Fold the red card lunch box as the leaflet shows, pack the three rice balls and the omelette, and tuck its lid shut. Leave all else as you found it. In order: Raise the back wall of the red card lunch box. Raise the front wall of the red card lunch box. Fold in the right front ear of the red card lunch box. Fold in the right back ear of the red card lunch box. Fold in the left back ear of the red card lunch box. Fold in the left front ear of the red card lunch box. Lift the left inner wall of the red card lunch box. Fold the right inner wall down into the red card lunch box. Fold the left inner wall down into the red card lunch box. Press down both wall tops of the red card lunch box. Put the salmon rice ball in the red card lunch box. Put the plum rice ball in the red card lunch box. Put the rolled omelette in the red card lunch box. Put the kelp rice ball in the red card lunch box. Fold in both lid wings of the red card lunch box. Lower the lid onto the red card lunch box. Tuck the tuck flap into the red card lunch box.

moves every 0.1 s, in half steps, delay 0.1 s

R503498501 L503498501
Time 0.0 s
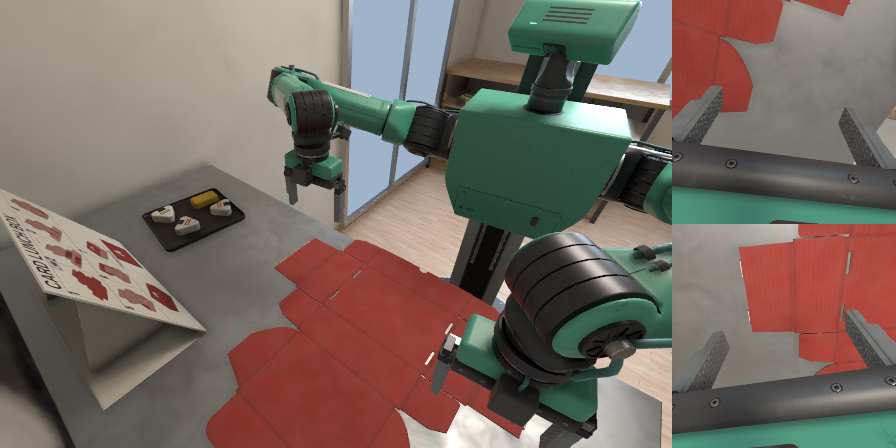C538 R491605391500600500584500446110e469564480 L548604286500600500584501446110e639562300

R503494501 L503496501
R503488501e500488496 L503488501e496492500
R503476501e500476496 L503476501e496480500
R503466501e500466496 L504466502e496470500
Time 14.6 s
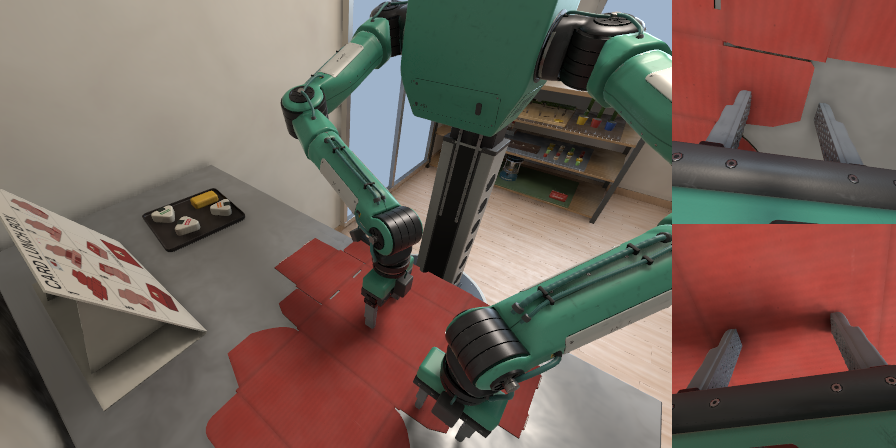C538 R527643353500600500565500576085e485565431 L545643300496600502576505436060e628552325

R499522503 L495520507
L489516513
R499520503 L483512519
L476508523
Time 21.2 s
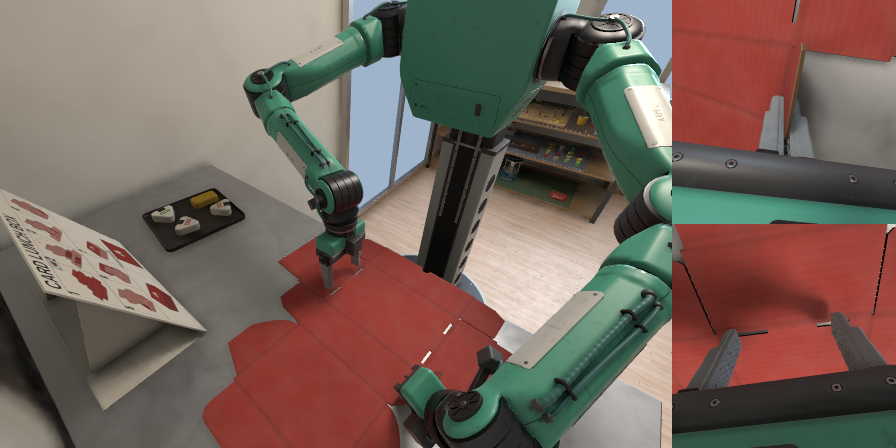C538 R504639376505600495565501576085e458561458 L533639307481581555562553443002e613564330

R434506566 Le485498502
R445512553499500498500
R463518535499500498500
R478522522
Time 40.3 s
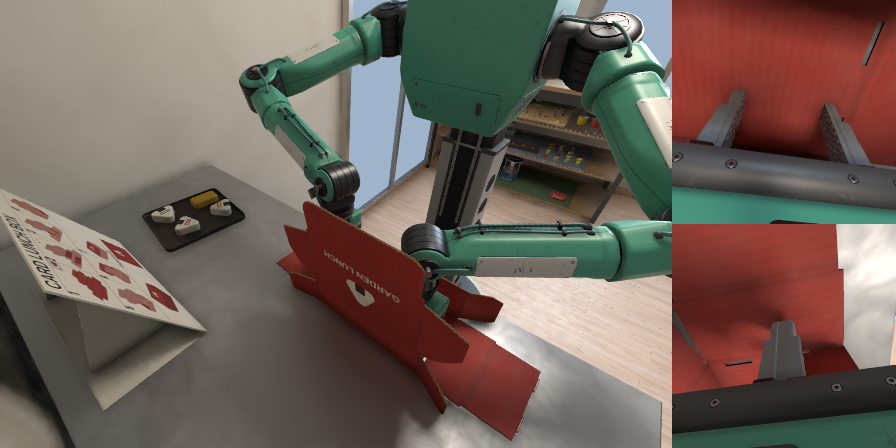C538 R501639386501600494569504572000e454560466 L538643339500600500573500432070e629574332

R395492470481506490500
R412496452487504489500
R432500447492502491500
R445502441495500491500
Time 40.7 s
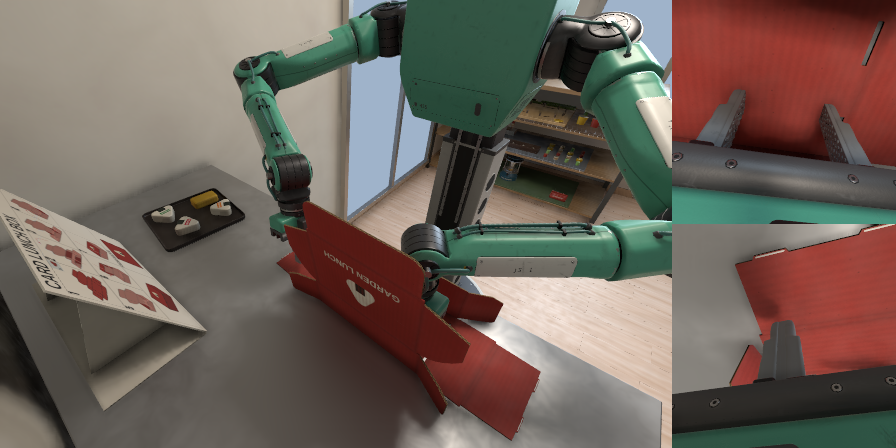C538 R479637382506598480572510568000e449559478 L538643339500600500573500432070e629574332

R454504441496498489500
R466506437495498487500
R477510432493500483500e528520449
R493512428491500480500
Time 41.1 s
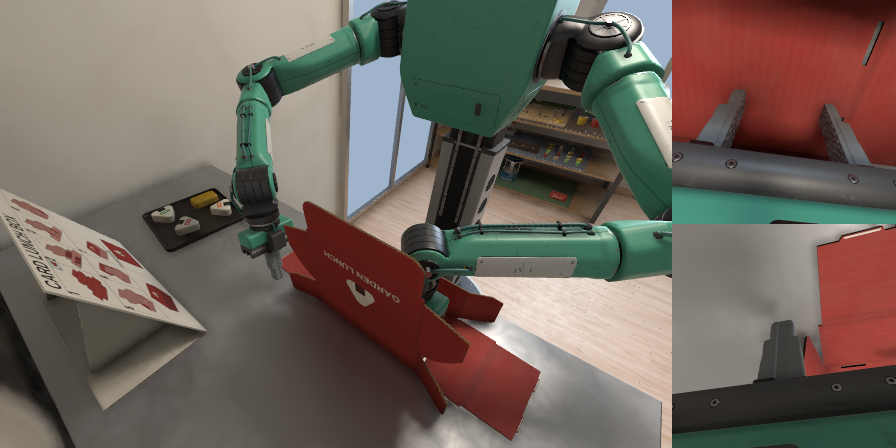C538 R468638369514596477572506569000e452562472 L538643339500600500573500432070e629574332

R508512431487498477500
R532510451484498477500
R545504478480500481500
R542502517479508500500
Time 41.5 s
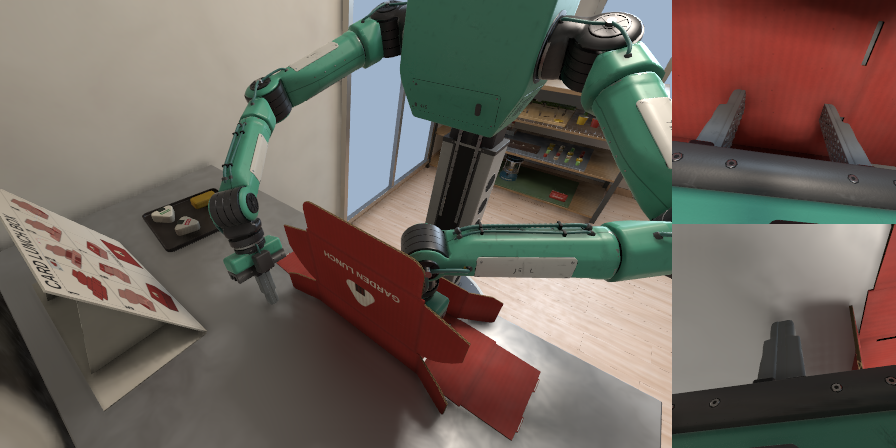C538 R469641356530590469572500569000e459568463 L538643339500600500573500432070e629574332

R532500548481518515500
R529496557487532514500e462484570
R530498552494548506500e475490553
R530498540502556499500
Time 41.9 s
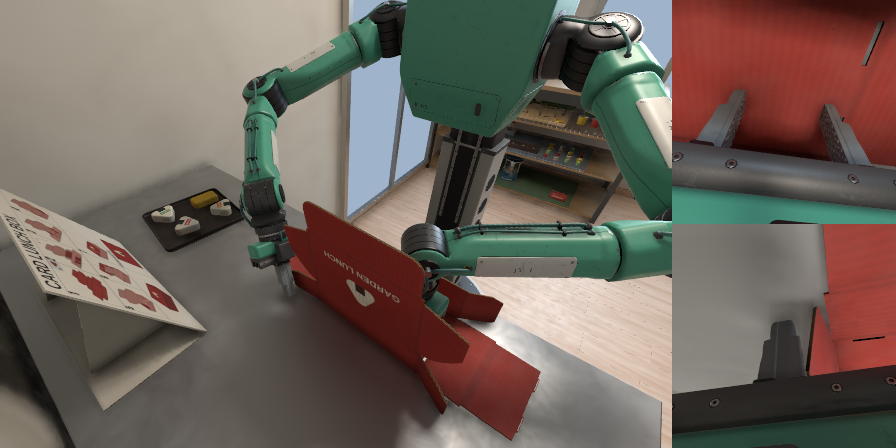C538 R478641364517586453583513555000e452568479 L538643339500600500573500432070e629574332

R531502533509560495500
R530500524512560493500
R532500519514560492500
R533502513517560493500
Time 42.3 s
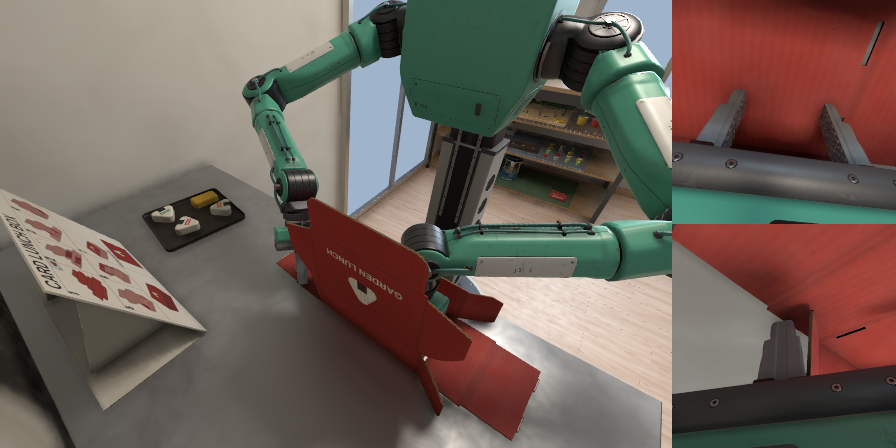C538 R484641370502588453597509521000e452571481 L538643339500600500573500432070e629574332

R534502511520558491500
R540502505520556491500e528516449
R543500498519556489500e533514444
R550500490517554486500e539518443
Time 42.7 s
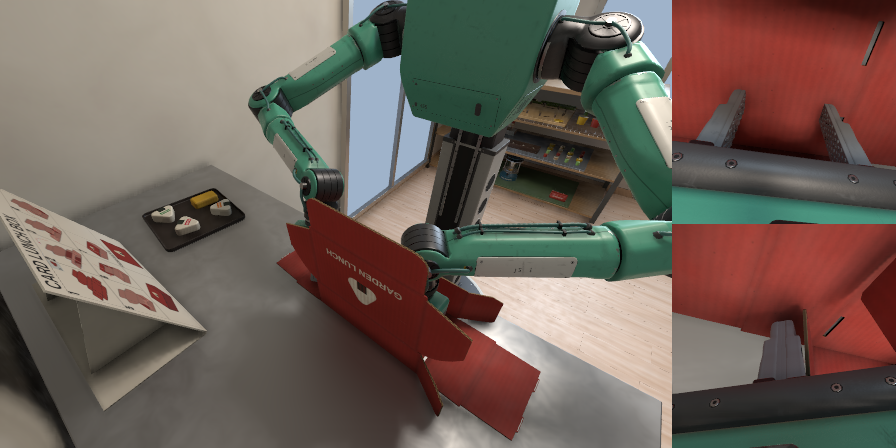C538 R491641372490594467598502478000e457576473 L538643339500600500573500432070e629574332

R555500480513550486500
R552500463500538488500
R547500445489524493500
R532498431484512500500
